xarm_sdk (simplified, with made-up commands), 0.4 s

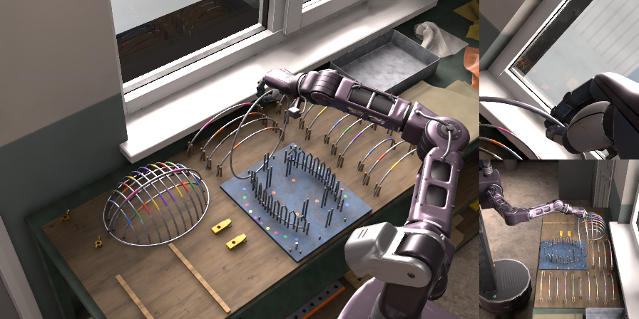R 578 -448 302, 42 -5 -91, 90 -11 42, 0, tips 13 39 103, 19 46 105, 6 45 104, -9 36 47, -18 35 43. Base. Camera -7 501 1269, 39 -56 -73, -81 -59 3
arm.set_servo_cartesian([578.3, -447.9, 301.8, 155.1, -0.2, 83.4])
arm.set_gripper_position(0)
arm.move_thumb(13.5, 39.4, 103.0)
arm.move_index(19.5, 46.1, 104.7)
arm.move_middle(5.6, 44.9, 104.4)
arm.move_ring(-8.8, 35.8, 46.8)
arm.move_little(-18.2, 34.8, 42.7)
base.move(0.0, 0.0, 0.0)

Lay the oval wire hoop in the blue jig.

arm.set_servo_cartesian([492.9, -441.9, 284.5, 157.1, -5.4, 77.5])
arm.move_thumb(14.0, 45.3, 100.6)
arm.move_index(19.4, 43.0, 103.0)
arm.move_middle(5.4, 42.4, 103.2)
arm.move_ring(-8.6, 35.6, 46.9)
arm.move_little(-17.6, 34.0, 43.3)
base.move(-0.2, -0.2, 0.0)
